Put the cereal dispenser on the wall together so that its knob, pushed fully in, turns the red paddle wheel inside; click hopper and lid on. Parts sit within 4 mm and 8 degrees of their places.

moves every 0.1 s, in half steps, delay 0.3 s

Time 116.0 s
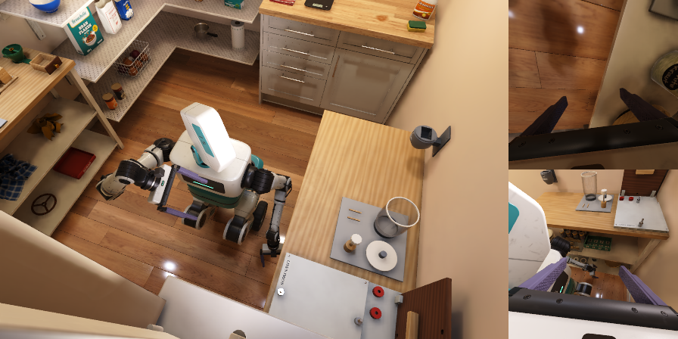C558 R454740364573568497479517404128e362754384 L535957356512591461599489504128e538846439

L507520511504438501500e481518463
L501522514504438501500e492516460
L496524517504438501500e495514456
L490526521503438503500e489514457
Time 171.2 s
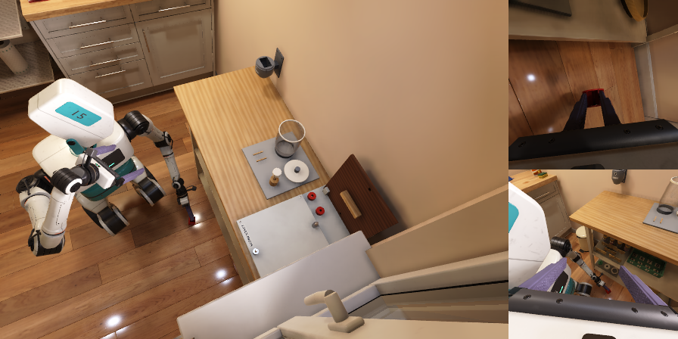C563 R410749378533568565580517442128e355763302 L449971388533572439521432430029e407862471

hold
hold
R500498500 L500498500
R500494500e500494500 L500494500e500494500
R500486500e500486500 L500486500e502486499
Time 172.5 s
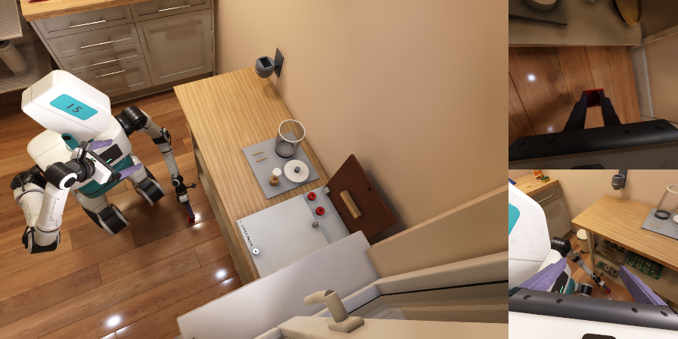C563 R410739377533568566580517442128e355754302 L450961388533573439521432430029e407854470

R500456500e500456500 L501454498e498458501
R500456500e500456500 L500454500e495458503
R500456500e500456500 L500456500e482462497
R500460500e500460500 L500460500e504460501
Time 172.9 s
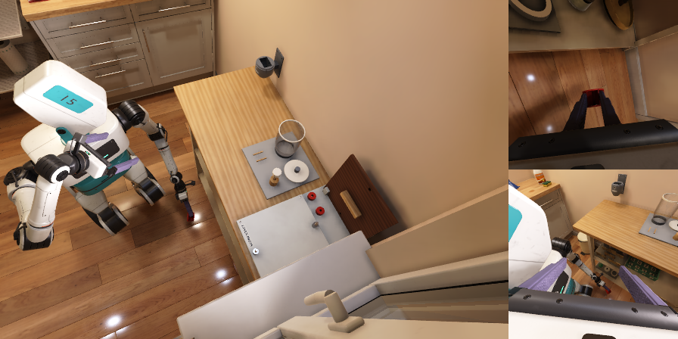C563 R410728377533568566580517442128e355743302 L450950388533572439521432430029e403845471

R500460500e500460500 L498460499e504458501
R500462500e501462498 L502460501e508458502
R500460500e500460500 L498458499e494460498
R500460500e500460500 L500460500e508458502
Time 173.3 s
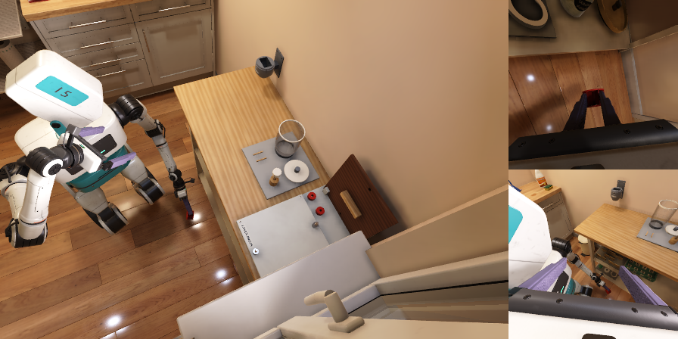C563 R410718377533568566580517442128e355734302 L450941388533573439521432430029e402836470

R500458500e500458500 L498458499e496460499
R500460500e500458500 L502458501e504458501
R500456500e500456500 L500456500e496458499
R500458500e500458500 L500458500e508456502
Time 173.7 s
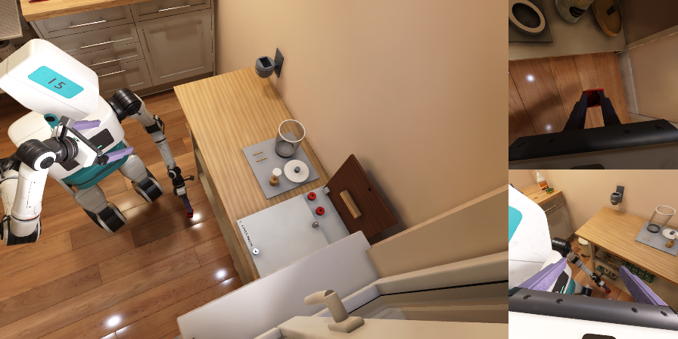C563 R410708377533568566580517442128e355722302 L450930388533573439521432430029e402824470

R500458500e500458500 L498458499e498458499
R500460500e500458500 L500458500e506458502
R500456500e500458500 L500456500e494460498
R500458500e500458500 L500458500e506458502
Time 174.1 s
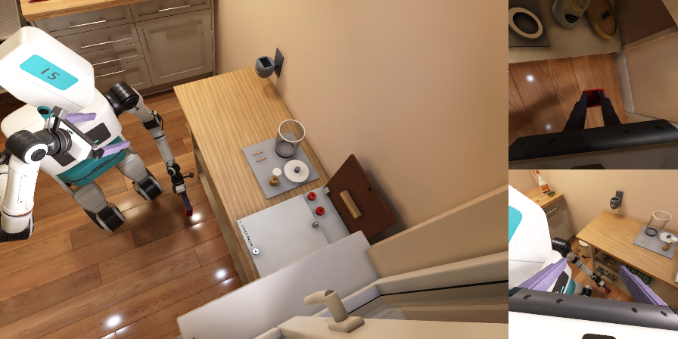C563 R410699377533568566580517442128e355713302 L450921388533573439521432430029e402815470

R500458500e500458500 L498458499e502458501
R500462500e498460499 L502460501e504458499
R500460500e500460500 L500458500e504458501
R500458500e500458500 L500458500e496458499
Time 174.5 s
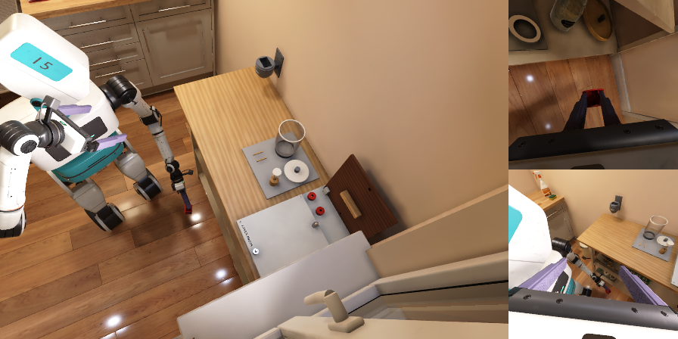C563 R410690377533568566580517442128e355706302 L450913388533573439521432430029e402808471

R500458500e500458500 L500458500e504458501
R500456500e500456500 L500456500e501458502
R500458500e500458500 L501456498e492460498
R499458502e500458500 L498458499e498460499
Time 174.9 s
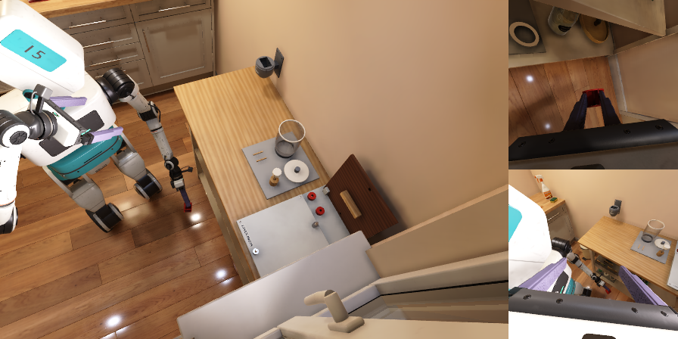C563 R410681377533568566580517442128e355697302 L450903388533573439521432430029e402799470

R500458500e500458500 L498458499e498458499
R500460500e500460500 L500460500e506458500
R500460500e500460500 L500460500e506458500
R500460500e500460500 L502458501e506458502
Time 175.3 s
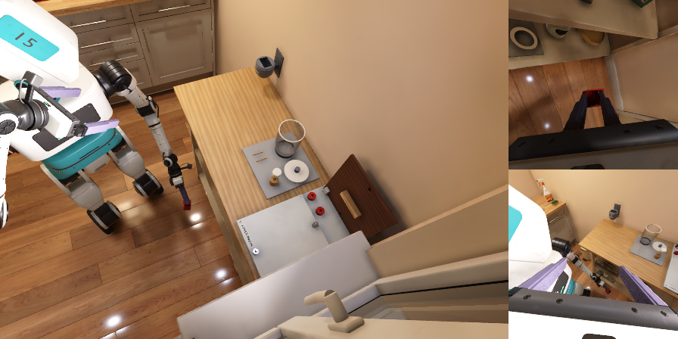C563 R410672377533568566580517442128e355687302 L450894388533573440521432430029e402789470

R500458500e500460500 L500458500e498460499
R500462500e498462499 L500462500e508458500
R500468500e499464496 L500466500e529456500
R500474500e499472496 L502472501e538458498
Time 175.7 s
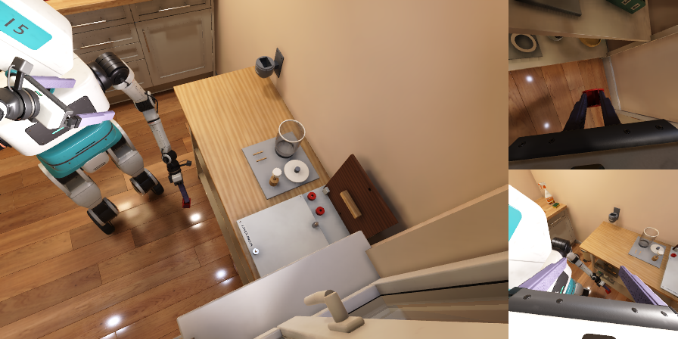C563 R410662377533568566580517442128e355676302 L450884388533573440521432430029e402778470

R500480500e501480498 L502482501e521472498
R500488500e500488500 L500488500e504488501
Le498496501
hold
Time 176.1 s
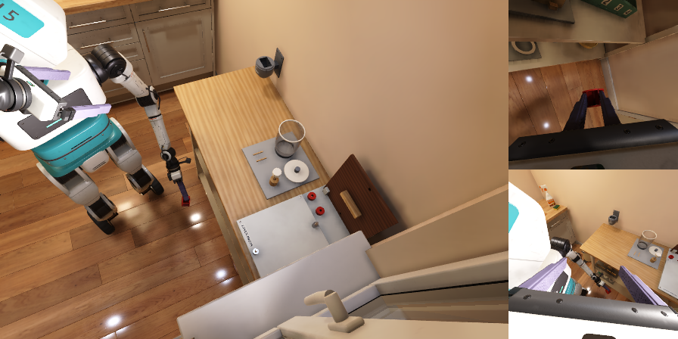C563 R410656377533568565580517442128e355670302 L450878388533573440521432430029e407770470

R500498500
hold
hold
L497490474497504503500
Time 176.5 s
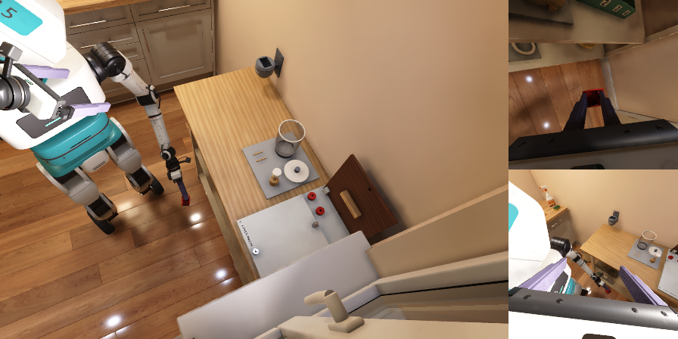C563 R410655377533568566580517442128e355669302 L450877388533573440521432430029e408769470

L495480445495510505500
L495466417492516506500e496510470
L489454401488520507500e501510467
L486446396488522507500e516506467
L484438398486524506500e528500468
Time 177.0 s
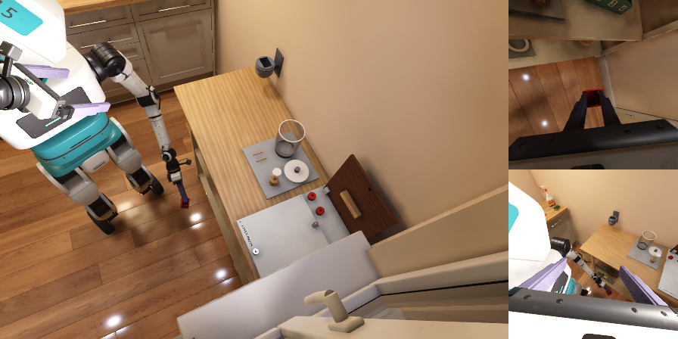C563 R410655377533568566580517442128e355669302 L449875382529572437520431431029e408769468

L482434403488526507500
L481428407486526504500
L478422410487528501500
L476418416488530499500
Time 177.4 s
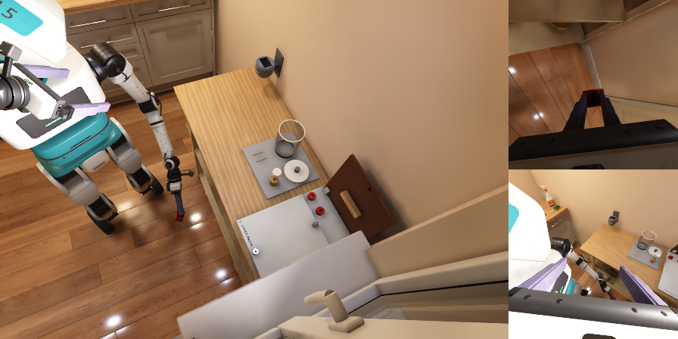C563 R410655377533568566580517442128e355669302 L446864360514567427512426434029e411771461

L476412424490532497500
L476406433489532495500
L477400443490534491500
L483396458493536488500
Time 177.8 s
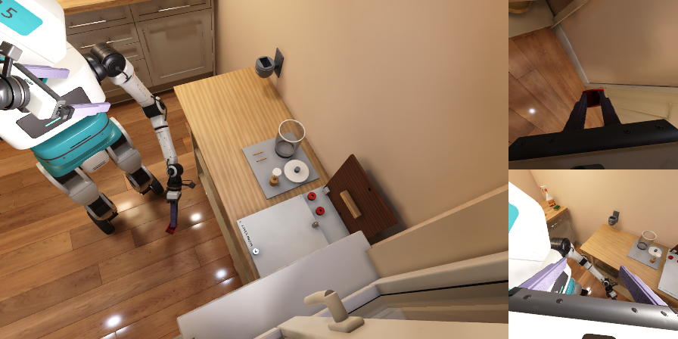C563 R410655377533568566580517442128e355669302 L441845338495559420498419441029e420769453

L494392477501536484500
L505392495506534481500
L517394513510530480500
L528398527516526482500
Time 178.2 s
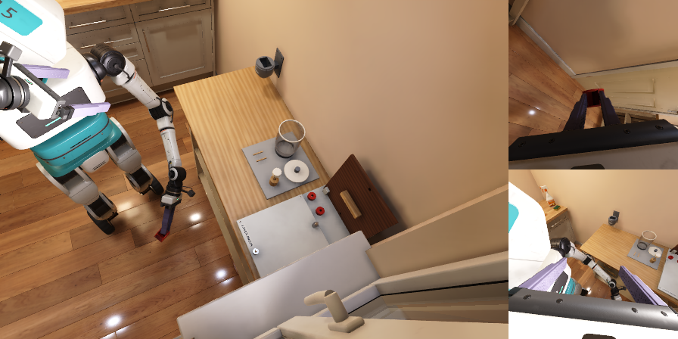C563 R410655377533568566580517442128e355669302 L437823327478556420476418448029e431764450

L535402539520522481500e563452497
L539406546524518480500
L543412554527514477500
L547414561526512474500
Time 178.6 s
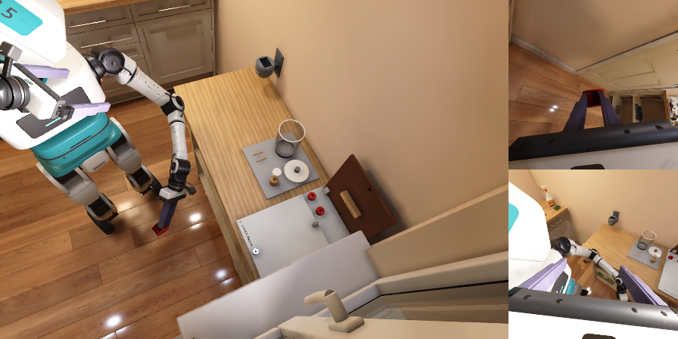C563 R410655377533568566580517442128e355669302 L440802330472566430455427449029e442757450

L552420567524506474500
L555424570524500476500
L559426571522496475500
L560428573519494476500
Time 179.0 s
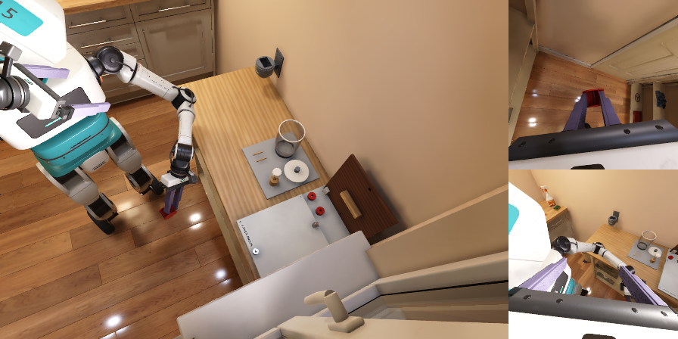C563 R410655377533568566580517442128e355669302 L450782341479582447437447443029e455745450

L560430575515490477500
L559430577513486477500
L556430581512484479500
L551432583510484480500e511446549
